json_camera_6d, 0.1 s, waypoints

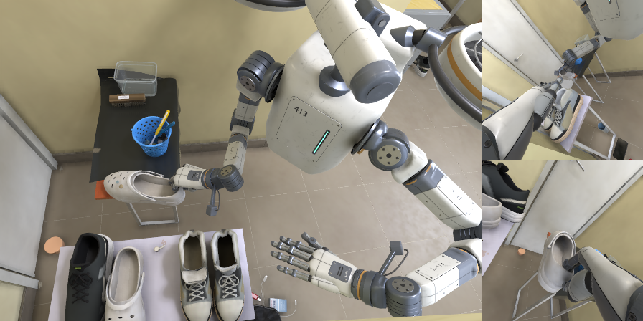R -201 97 929, -39 40 83, -89 -40 -22, 0, tips 1 42 120, 23 46 123, 7 57 125, -10 43 56, -22 42 51. L 165 261 700, -30 39 87, 81 58 2, 28, tips 55 -104 74, 26 -141 100, 5 -153 102, -17 -145 97, -40 -121 87. Camera 931, 13 -50 -85
{"right": {"position": [-0.201, 0.097, 0.929], "rotation": [-0.245, 0.826, -0.507, -0.888, -0.401, -0.225], "gripper": 0.000, "thumb": [0.001, 0.042, 0.120], "index": [0.023, 0.046, 0.123], "middle": [0.007, 0.057, 0.125], "ring": [-0.010, 0.043, 0.056], "little": [-0.022, 0.042, 0.051]}, "left": {"position": [0.165, 0.261, 0.700], "rotation": [0.497, -0.715, 0.492, 0.813, 0.582, 0.024], "gripper": 0.028, "thumb": [0.055, -0.104, 0.074], "index": [0.026, -0.141, 0.100], "middle": [0.005, -0.153, 0.102], "ring": [-0.017, -0.145, 0.097], "little": [-0.040, -0.121, 0.087]}}

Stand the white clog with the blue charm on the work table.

{"right": {"position": [-0.202, 0.085, 0.937], "rotation": [-0.350, 0.788, -0.507, -0.831, -0.511, -0.220], "gripper": 0.000, "thumb": [0.029, 0.083, 0.092], "index": [0.019, 0.032, 0.115], "middle": [0.004, 0.027, 0.104], "ring": [-0.011, 0.042, 0.056], "little": [-0.021, 0.042, 0.051]}, "left": {"position": [0.165, 0.261, 0.700], "rotation": [0.494, -0.720, 0.488, 0.812, 0.582, 0.035], "gripper": 0.028, "thumb": [0.055, -0.104, 0.075], "index": [0.027, -0.143, 0.097], "middle": [0.004, -0.153, 0.102], "ring": [-0.017, -0.144, 0.098], "little": [-0.040, -0.124, 0.084]}}
